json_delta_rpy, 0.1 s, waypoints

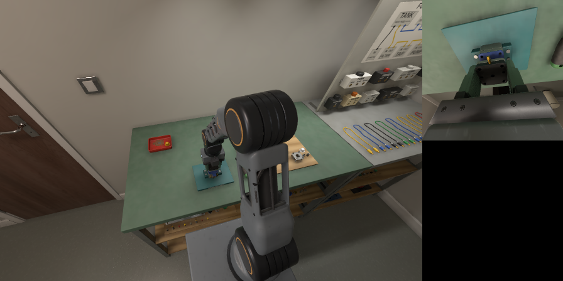R 428 29 89, -1 0 -100, 0 -100 0, 48. Base. Head -15 47. Camera 17 146 714, 66 -18 -73, -26 -97 0

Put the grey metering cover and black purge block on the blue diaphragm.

{"arm": {"position": {"x": 1.9, "y": -0.5, "z": -10.0}, "grip": 0.43}, "base": {"forward": 0.4, "left": 0.0, "turn_left": 0.0}, "head": {"pan": 0.5, "tilt": -0.2}}
